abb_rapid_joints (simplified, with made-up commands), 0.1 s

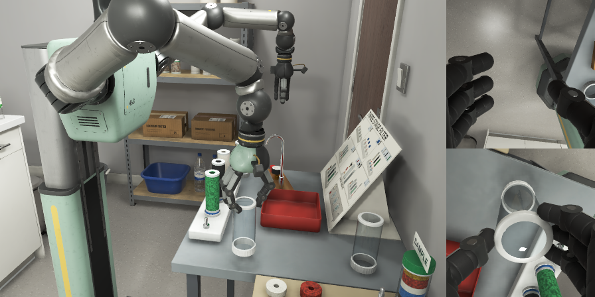R joints 122 36 -126 114 -67 19 -40, 478 -203 1010, -4 -2 -100, -91 -40 5, 49, tips 0 -31 144, 23 24 145, 0 35 147, -23 29 146. L joints 139 55 -147 75 -83 29 -165, 524 548 1103, 0 -1 -100, 11 -99 1, 52, tips 0 36 145, 23 -33 147, 0 -34 146, -23 -34 146. Torso joints 764. Base. Camera 572 -973 1429, -18 92 -34, 98 19 0
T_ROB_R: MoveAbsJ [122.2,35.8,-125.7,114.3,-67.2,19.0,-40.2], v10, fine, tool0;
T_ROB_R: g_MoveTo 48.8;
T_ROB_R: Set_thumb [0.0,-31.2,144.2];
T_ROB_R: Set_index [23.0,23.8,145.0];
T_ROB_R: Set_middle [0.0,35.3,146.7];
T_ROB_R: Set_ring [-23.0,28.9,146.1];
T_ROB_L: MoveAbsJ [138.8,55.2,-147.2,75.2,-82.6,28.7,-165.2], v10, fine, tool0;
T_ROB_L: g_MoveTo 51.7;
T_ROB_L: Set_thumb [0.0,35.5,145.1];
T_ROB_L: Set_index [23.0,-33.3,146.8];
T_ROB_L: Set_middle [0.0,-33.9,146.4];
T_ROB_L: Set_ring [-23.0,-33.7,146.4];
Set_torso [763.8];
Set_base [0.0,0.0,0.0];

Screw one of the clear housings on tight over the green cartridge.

T_ROB_R: MoveAbsJ [123.5,36.0,-125.0,114.1,-68.4,20.7,-40.6], v150, fine, tool0;
T_ROB_R: g_MoveTo 34.4;
T_ROB_R: Set_thumb [0.0,-5.7,136.4];
T_ROB_R: Set_index [23.0,16.9,144.1];
T_ROB_R: Set_middle [0.0,13.5,142.2];
T_ROB_R: Set_ring [-23.0,14.2,142.7];
T_ROB_L: MoveAbsJ [138.7,55.2,-147.2,75.1,-82.6,28.8,-165.2], v10, fine, tool0;
T_ROB_L: g_MoveTo 51.9;
T_ROB_L: Set_thumb [0.0,36.1,145.1];
T_ROB_L: Set_index [23.0,-33.7,146.9];
T_ROB_L: Set_middle [0.0,-34.2,146.1];
T_ROB_L: Set_ring [-23.0,-33.4,146.5];
Set_base [0.0,-0.1,0.0];
